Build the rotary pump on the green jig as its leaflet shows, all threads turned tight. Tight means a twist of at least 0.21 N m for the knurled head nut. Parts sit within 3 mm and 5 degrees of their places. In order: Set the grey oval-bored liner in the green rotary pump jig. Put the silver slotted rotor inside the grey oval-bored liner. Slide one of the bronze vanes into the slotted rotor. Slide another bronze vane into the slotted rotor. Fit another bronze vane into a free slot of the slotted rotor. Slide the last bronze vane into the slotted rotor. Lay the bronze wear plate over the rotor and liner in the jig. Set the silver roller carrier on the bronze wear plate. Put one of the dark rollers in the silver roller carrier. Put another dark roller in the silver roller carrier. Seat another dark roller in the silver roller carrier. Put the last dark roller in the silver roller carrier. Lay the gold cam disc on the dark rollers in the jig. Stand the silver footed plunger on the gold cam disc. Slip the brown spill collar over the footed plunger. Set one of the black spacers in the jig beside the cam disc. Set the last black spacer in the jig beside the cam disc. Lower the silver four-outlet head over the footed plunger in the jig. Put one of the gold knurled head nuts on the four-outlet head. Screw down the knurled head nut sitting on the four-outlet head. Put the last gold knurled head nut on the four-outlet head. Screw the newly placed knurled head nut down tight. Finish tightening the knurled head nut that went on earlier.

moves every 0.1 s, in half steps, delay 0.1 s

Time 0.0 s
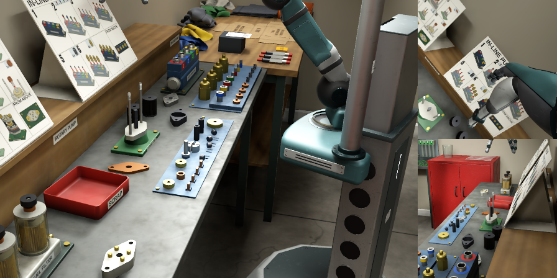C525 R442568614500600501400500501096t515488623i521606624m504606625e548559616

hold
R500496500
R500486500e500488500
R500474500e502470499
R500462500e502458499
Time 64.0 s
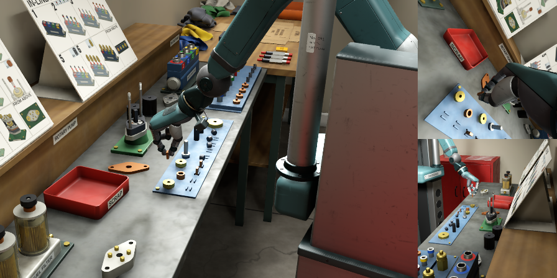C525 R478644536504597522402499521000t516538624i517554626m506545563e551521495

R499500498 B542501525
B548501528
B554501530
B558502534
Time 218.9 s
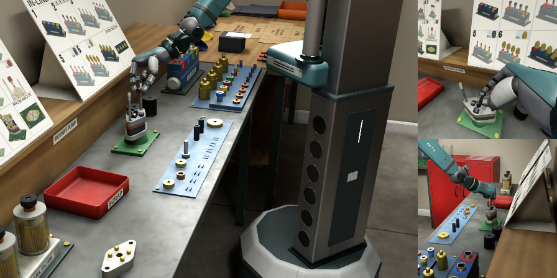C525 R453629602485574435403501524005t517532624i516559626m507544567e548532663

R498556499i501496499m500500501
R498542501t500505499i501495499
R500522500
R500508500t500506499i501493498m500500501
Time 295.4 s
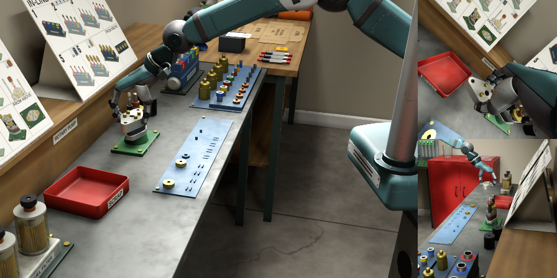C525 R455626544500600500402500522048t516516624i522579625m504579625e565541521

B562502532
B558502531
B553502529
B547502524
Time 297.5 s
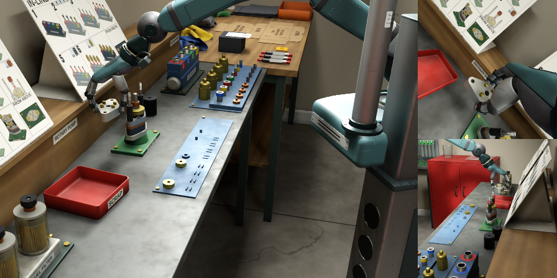C525 R439626559500600500400500504048t516516624i522579625m504579625e550541558

R515460539500506500500
R521460560500510500500
R528466577500512500500
R532472589500514500500
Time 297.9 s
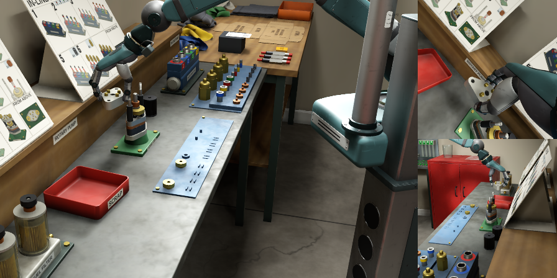C525 R442619566500600500400500508048t516516624i522579625m504579625e554537561

R533478593500514500500
R532486591500514500500
R529496579500512500500
R525506566500510500500
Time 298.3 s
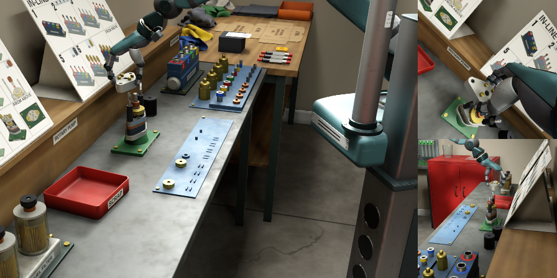C525 R448615585500600500402500518048t516516624i522579625m504579625e558532567

R515514546500506500500
R509518524500504500500
R505514511
hold
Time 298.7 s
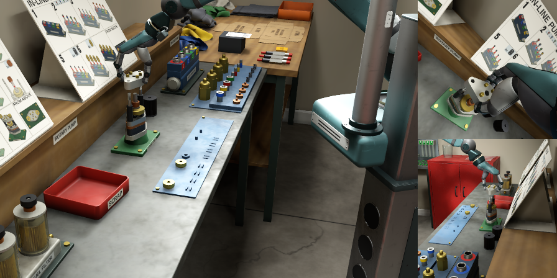C525 R451618594500600500403500524048t516516624i522579625m504579625e559532571

hold
hold
R500502500
R501506502
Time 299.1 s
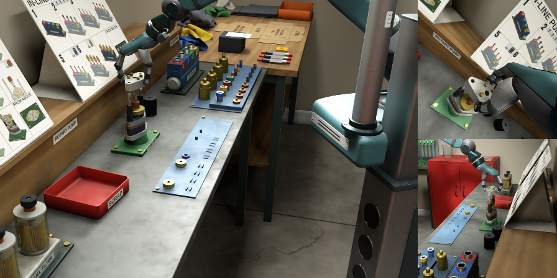C525 R451619595500600500403500524048t516516624i522579625m504579625e559532571

R501508502
R500506500
R502506499t501526494
R502506499
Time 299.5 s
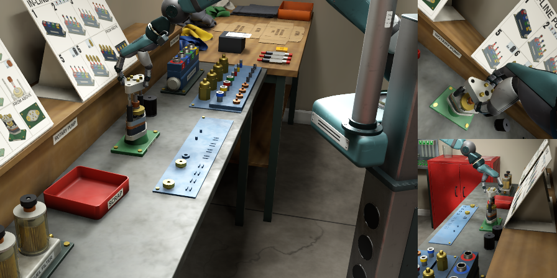C525 R451621595500600501403500524048t516516624i522579625m504579625e559533571

R500506500
R500506500
hold
hold
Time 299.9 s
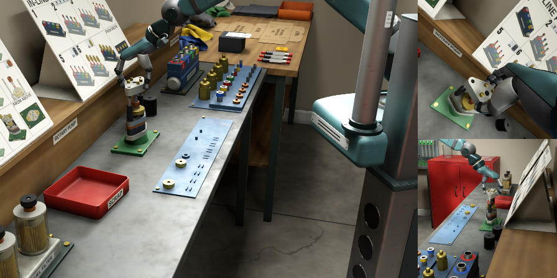C525 R451622595500600500403500524048t515516624i522579625m504579625e558533571

hold
R500514500
R500530500
R502536499
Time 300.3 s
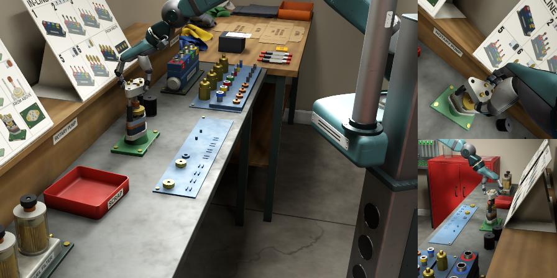C525 R451624595500600501403500524048t515516624i522579625m504579625e558534571

R502528501
R502514501
hold
R500498500
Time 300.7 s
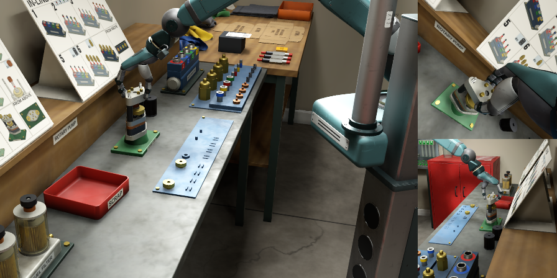C525 R451630595500600501403500524048t515516624i522579625m504579625e556536572

R500498500
Rt501519497i499487498m500493499
Rt500507500i500496500m500498500
Rt500499500i500501500m500501500
Rt500497500i500503500m500503500
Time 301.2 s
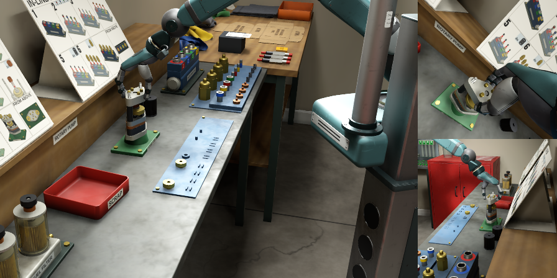C525 R451630595500600501403500524050t515515625i522579626m504580626e556536572

Rt500496500i500505500m500505500
Rt500490500i500510500m500509500
Rt500493500i500506500m500505500
Ri500502500
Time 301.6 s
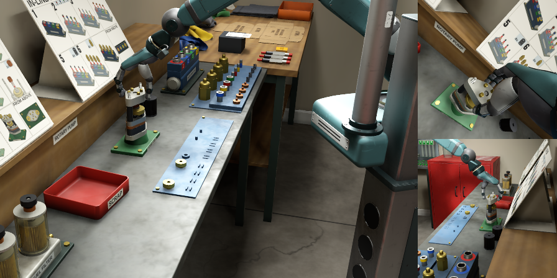C525 R451629595500600501403500524065t515508625i522588626m503587626e556536572

R500498500
R500484500t500501500m501499500
R500468500
R502456499
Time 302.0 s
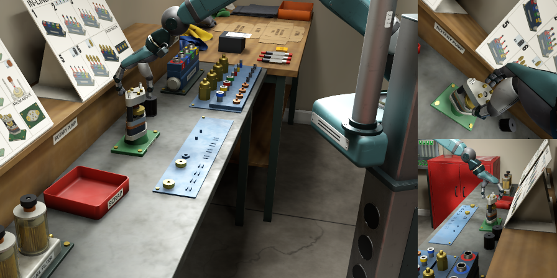C525 R451627595500600501403500524067t515506625i522588626m504588626e556536572

R502456499
R502472499
hold
hold
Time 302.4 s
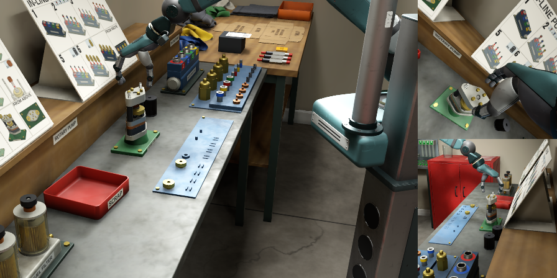C525 R451620595500600501403500524066t515507625i522588626m504587626e559532571

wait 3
Rt500498500i499502500m500495498
Rt500492500i497508500m500478490
Rt500486499i495514499m501464472
Rt500484499i495512499m501465460
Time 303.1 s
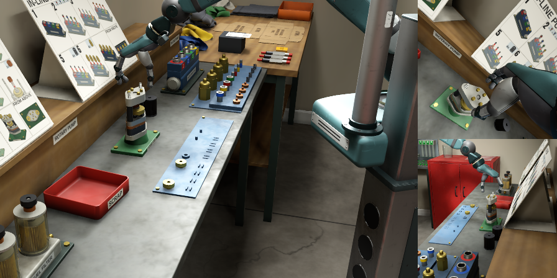C525 R451620595500600501403500524066t515502625i520593626m504571619e559532571

Ri497509498m504480462
Rm501494481
Rm500498493
Rm500500496
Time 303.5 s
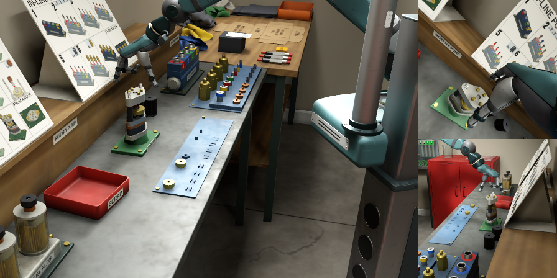C525 R451620595500600501403500524071t515488623i516605624m506544578e559532571

R502496499t500509502i499495502
R509488493500498500500t500515502i499489502
R518480482i499488501
R533482463500496500500i500492499
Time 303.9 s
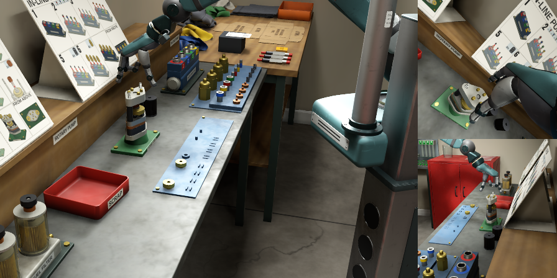C525 R453619594500600501403500523057t515498625i515596627m506544574e560532571

R549492446500494500500i500496498
R562506434500492500500t500502498i500492499
R568516426500490500500t500507499i500488500
R568522424499490498500t500510499i500487500
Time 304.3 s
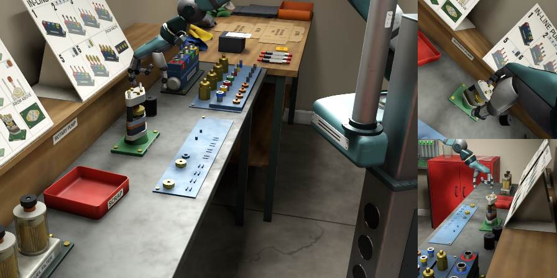C525 R463618583500600501402499519045t515505625i515586625m506544574e567524566

R568526424499488498500t500511500i500495500
R565538429499490498500t500504500
R560550433500490500500t501506500i501492499m500500499
R550566442500490500500t500502500i500497500m500499500
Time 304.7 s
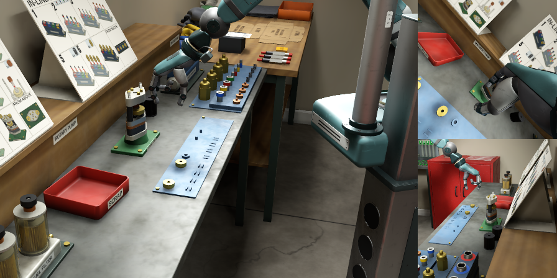C525 R478625568500600500401500511031t515515624i515578625m506544574e575517561

R539580456499492498500t500499500i500499500m500500501
R525592470t501511499i501490499m500500499
R512594484t500501500i500500501m500501500
R506586492500498500500t500501500i500503500
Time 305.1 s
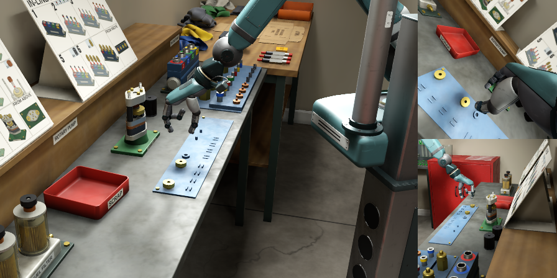C525 R485642560500600500400500506020t516521624i516569625m506544574e571520559

R501572496t499497500m500500501
R499552498
R500536500
R500518500
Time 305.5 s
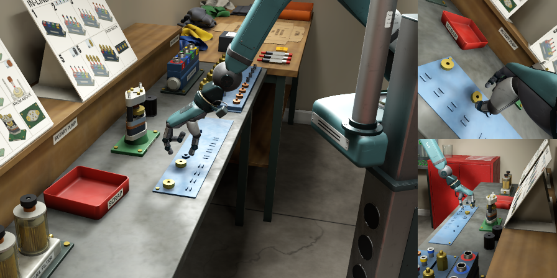C525 R485656560500600500400500505025t515519624i515575625m506544574e561528559

hold
R500500500
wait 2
R502508499
R502518499
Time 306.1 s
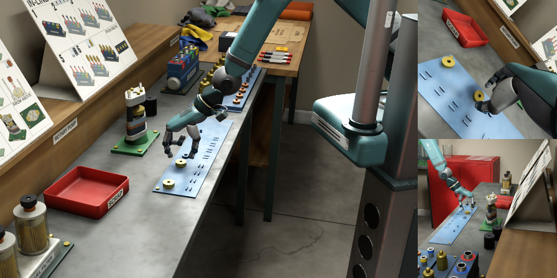C525 R485658560500600500400500505025t515519624i515575625m506544574e560530559

R500522500
R500520500
R500516500
R500512500
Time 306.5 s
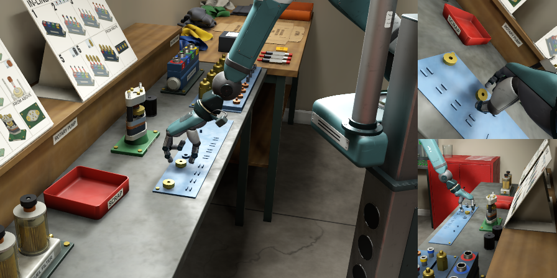C525 R486662559500600500400500505025t515519624i515575625m506544574e557532559

hold
hold
hold
Rt500511500i500489500
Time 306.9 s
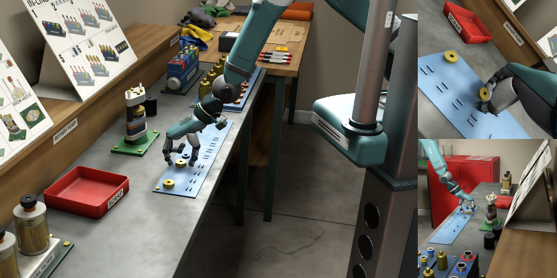C525 R486663559500600500400500505025t515519624i515575625m506544574e556533559

hold
Rt500503500i500495500
Rt500502499i500498499m500500499
Rt501508498i501493498m500500497
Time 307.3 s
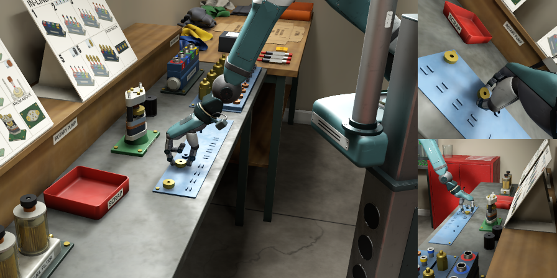C525 R486663559500600500400500505016t515525624i515568625m506544574e556533559

Rt501512497i501490497
Rm500500497
Rt501512497i502489497m500500497
Rm500500497
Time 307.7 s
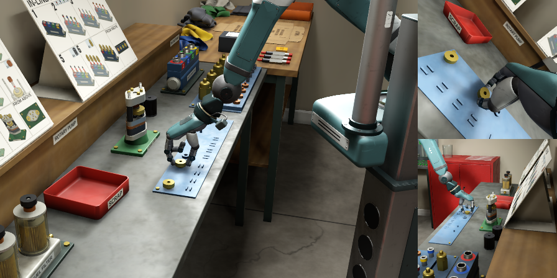C525 R486663559500600500400500505013t515527624i515567625m506544571e556533559

Rm500500497
R500494500m500500497
R500490500
R500480500m500500497
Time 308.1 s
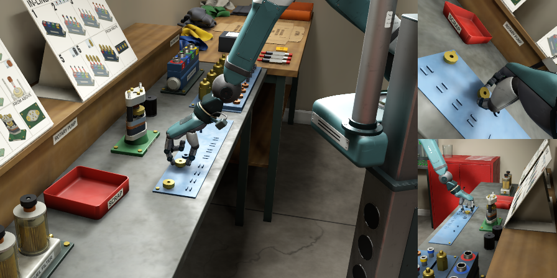C525 R485663559500600500400500505013t515527624i516567625m507544567e557533559

R501468502
R499448502500502500500
R493426506m500501498
R483412513500502500500
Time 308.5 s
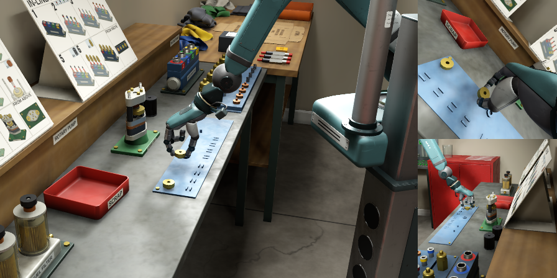C525 R485654560500600500400500506013t515527624i516567625m507544564e561529559

R469406523500504500500
R455410532500506500500
R443418541500506500500
R435430548500508500500
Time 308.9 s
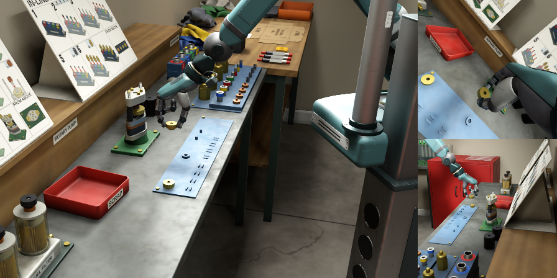C525 R478635565500600500400500509013t515527624i516567625m507545563e569521560

R429438551500508500500
R426444554500508500500
R424448555500506500500
R430456553500506500500
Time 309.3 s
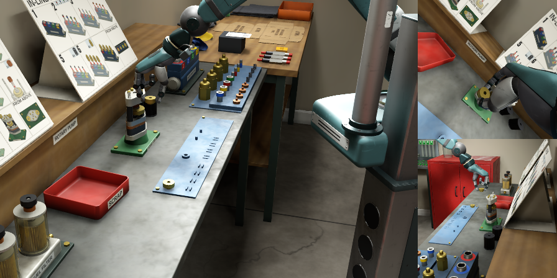C525 R462623575501600500401501515013t515527624i516567625m507545563e567523563

R437468547501506502500
R450486537501504502500
R468504526
R483512513
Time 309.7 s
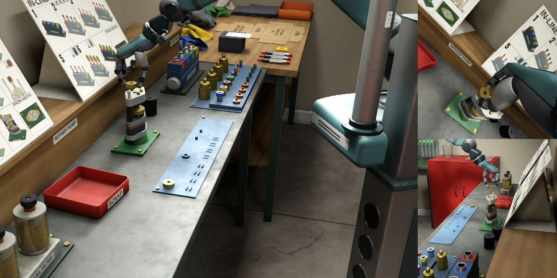C525 R450618584501600500402501518013t515527624i516567625m507545563e560530567

R493508506
hold
hold
hold
R502504499501500502500
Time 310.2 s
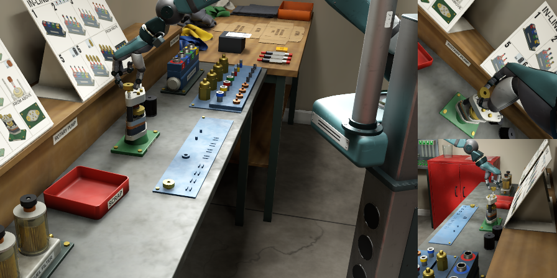C525 R448619585500600501402500518013t515527624i516567625m507545563e558533568

R504508499
R504508499
R502506499
R500508500
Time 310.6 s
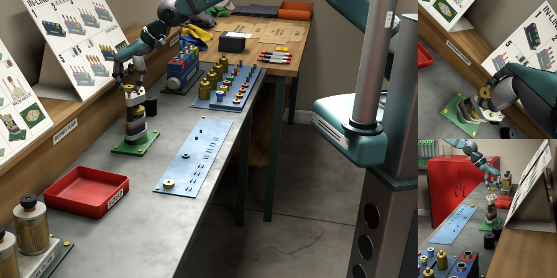C525 R449621585500600501402499518013t515527624i516567625m507545563e558533568

R500508500
R500508500
R500508500
R501508502
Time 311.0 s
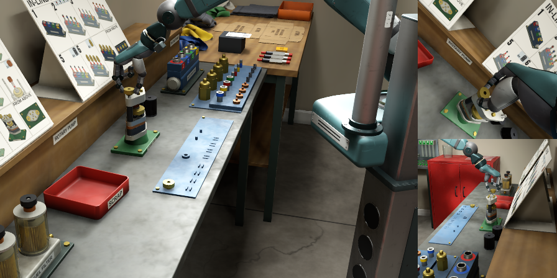C525 R449623585500600501402500518013t515527624i516567625m507545563e557533568

R501508502
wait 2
Rt501508498i500492498
Rt500503500i500497500
Rt500499500i500501500
Rt500497500i501503500
Rt500495500i501505500
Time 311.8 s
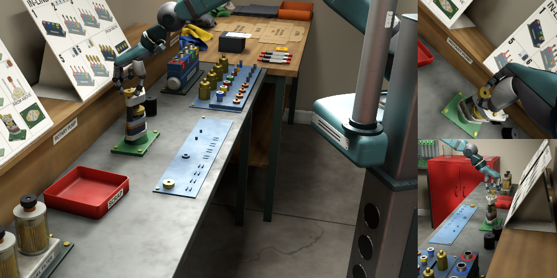C525 R449624585500600501402499518015t516526624i516568625m507545563e557534568

Rt500490500i500509500m500499505
Rt500492500i499506500m500498507
Rm500498507
Ri499501500m500500506
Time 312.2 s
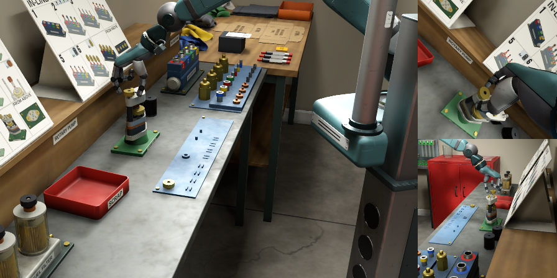C525 R449624585500600501402499518027t515518624i516576625m507544567e557534568

hold
R504500499m500501503
R513502496
R524504495498502501500
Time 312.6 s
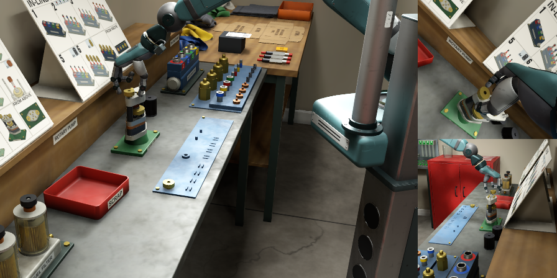C525 R449624585500600501402500518029t515516624i515577625m507543573e557534568

R528502504498504501500
R530500517499504498500
R538496518499504498500
R546494508i501492500
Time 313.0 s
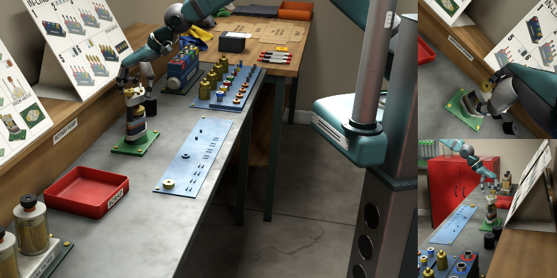C525 R454624586500600500402500520033t515516624i515584625m507544574e560531568

R543494484500498500500i502490500
R530496460500494500500i502490500
R498498451500492500500i502493500
R468500461499492498500i500499500
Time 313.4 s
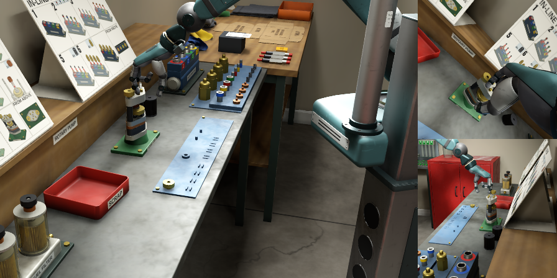C525 R462623584499600500402499520028t515516624i515575625m507544574e565525567

R457506487i500503500
R462508513500500500500i499504500
R477506527500504500500i499507501
R489506534500506500500i498509501
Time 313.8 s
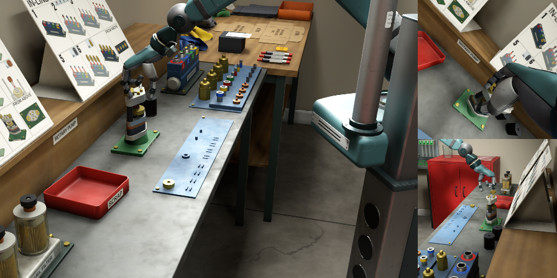C525 R456624579500600500401500516026t515516624i517570625m507544574e561529566

R504504543500506500500i497510501
R519502545500508500500i497505500
R534498532i497497500
R544494515500504500500i498492500
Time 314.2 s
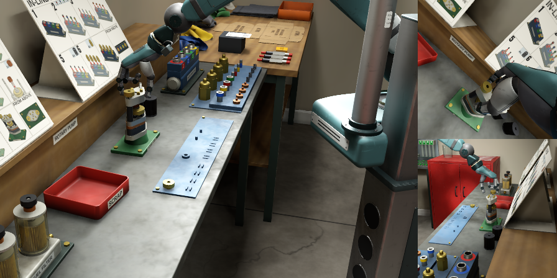C525 R454624586500600500402500520034t515516624i515587626m507544574e560530568

R544494485500500500500i499491499
R533498462500494500500i501491499
R499500454499492498500i501494499
R468500461499492498500i501497500
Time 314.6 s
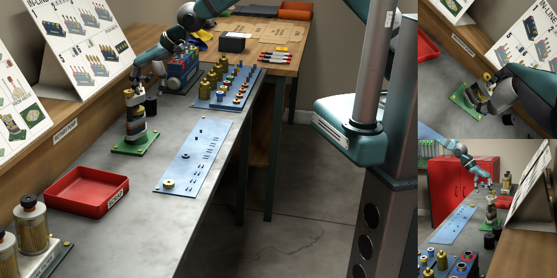C525 R462624584499600500402499520030t515516624i514578625m507544574e565525567

R457504489500496500500i501500501
R460506513500502500500i501504501
R475506528i500507501
R488506537500506500500i498511501
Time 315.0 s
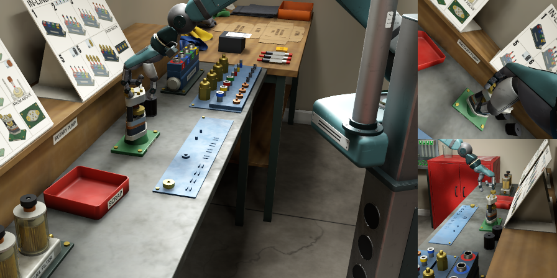C525 R455624579500600500401500516025t515516624i517569625m507544574e561529566

R503504541i498512501
R517502545500508500500i496508500
R535498536i497498500
R546494516500506500500i497493500
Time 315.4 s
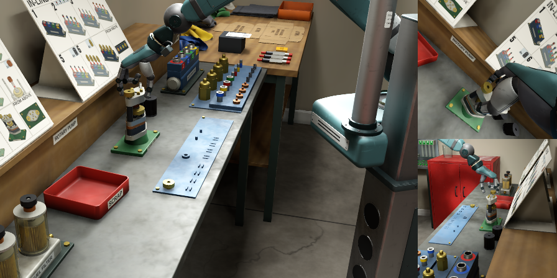C525 R454624585500600500402500519034t515516624i516587626m507544574e560531568

R544494485500500500500i499491500
R531496462500494500500i500492500
R498498455500492500500i501494500
R468500459500492500500i501497500
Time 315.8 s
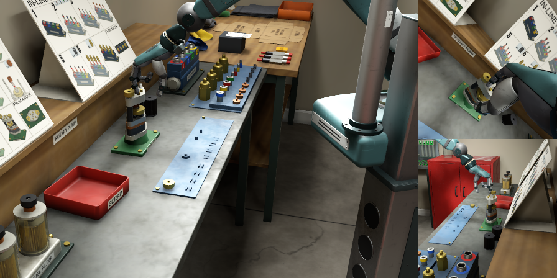C525 R461623585500600500402500520031t515516624i513580625m507544574e565525567

R456506485499496498500
R460508513499502498500i501503500
R475506530500504500500i500507500
R490506536500506500500i499510500
